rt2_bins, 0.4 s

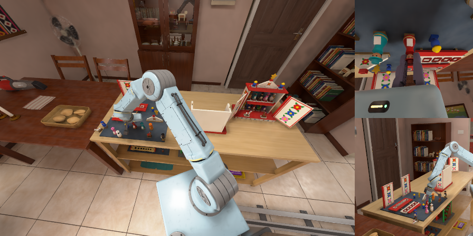R 598 288 72, 33 -3 -94, 11 99 0, 13. Base. Head -19 49. Camera 14 159 709, 62 -21 -76, -32 -95 0

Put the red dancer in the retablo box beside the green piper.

0 128 128 143 128 128 128 255 128 128 128 128 128
